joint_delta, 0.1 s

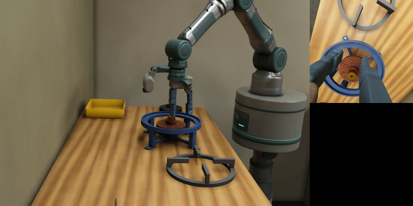R joints -24 43 86 1 51 116, 604 254 145, 1 1 -100, 100 -4 1, 49. Torso joints 250. Camera 1029 1441 522, -27 -93 -26, -96 27 4

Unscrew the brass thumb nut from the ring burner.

R547480544492478657500
